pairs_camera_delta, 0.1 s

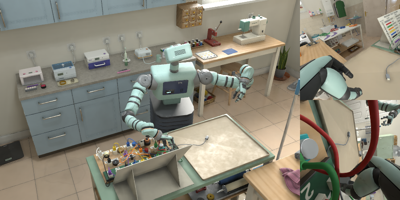R 132 302 1807, 36 93 6, 90 -36 26, 4, tips 12 28 103, 13 52 105, 5 38 53. L 562 -7 1948, -48 78 41, -16 -54 83, 16, tips 13 -19 105, 12 -59 105, 5 -36 62. Base. Camera 1320, -2 -84 -55

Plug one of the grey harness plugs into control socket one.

R: position x=-1 y=+5 z=+2 rotation rx=+0.9 ry=+0.6 rz=-0.4 grip=-4 thumb thumb_x=+6 thumb_y=+29 thumb_z=-15 index index_x=+6 index_y=-29 index_z=-15 middle middle_x=+0 middle_y=+0 middle_z=+0 | L: position x=+0 y=+1 z=+0 rotation rx=+0.1 ry=+0.0 rz=+0.0 grip=+1 thumb thumb_x=+0 thumb_y=+0 thumb_z=+0 index index_x=+0 index_y=+0 index_z=+0 middle middle_x=+0 middle_y=+0 middle_z=+0 | base forward=+0 left=+0 turn_left=+0.0
